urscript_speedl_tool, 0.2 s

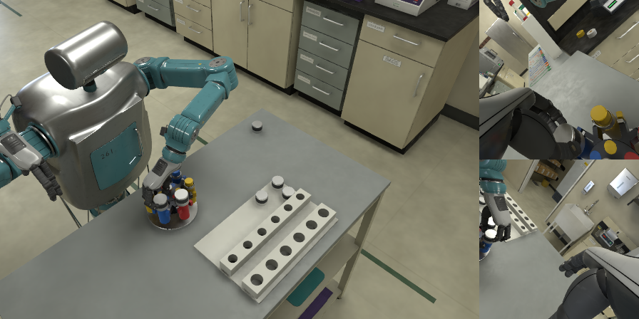R -464 694 626, 0 100 0, 82 0 -57, 96, tips 15 -12 123, 21 106 124, 4 106 125. L -224 877 730, -1 100 -1, 63 2 77, 30, tips 23 -24 124, 22 -69 125, 3 -69 125. Base. Camera 1016, 0 70 71, 100 -1 0

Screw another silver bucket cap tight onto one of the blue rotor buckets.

speedl(in_tool([0.000, 0.000, 0.000, 0.00, 0.00, 0.00]), a=5) # right
rq_move(0) # right
set_thumb([0.000, 0.000, 0.000]) # right
set_index([0.000, 0.000, 0.000]) # right
set_middle([0.000, 0.000, 0.000]) # right
speedl(in_tool([0.000, 0.000, 0.000, 0.00, 0.00, 0.00]), a=5) # left
rq_move(214) # left
set_thumb([0.029, 0.097, 0.036]) # left
set_index([0.006, -0.064, 0.020]) # left
set_middle([-0.003, -0.023, 0.012]) # left
set_base([0.000, 0.000, 0.00])
